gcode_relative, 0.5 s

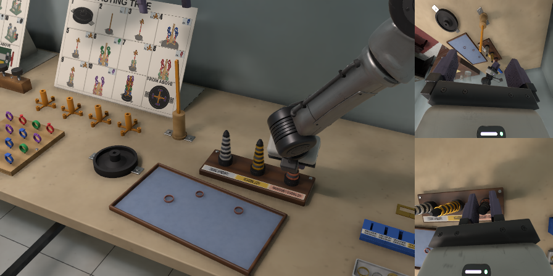R 121 -350 79, 62 -2 -79, -2 -100 0, 23. L 279 14 319, -20 -18 -96, 67 -74 0, 94. Base. Camera -669 -430 670, 77 27 -57, 34 -94 0

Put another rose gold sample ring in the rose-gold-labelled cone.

T1 G91 G1 X-0.2 Y0.3 Z-2.7 A-0.1 B-0.3 C0.0 S32.4
